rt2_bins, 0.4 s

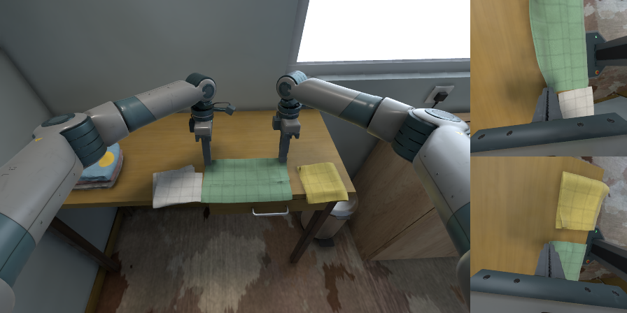R 654 -197 873, -22 0 -98, -98 0 22, 2. L 653 64 874, -23 0 -97, -97 0 23, 2. Base. Head -3 49. Camera 136 -5 1488, 65 -3 -76, -5 -100 0

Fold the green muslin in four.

0 122 129 124 128 128 128 245 121 129 123 128 128 128 244 128 128 128 128 128
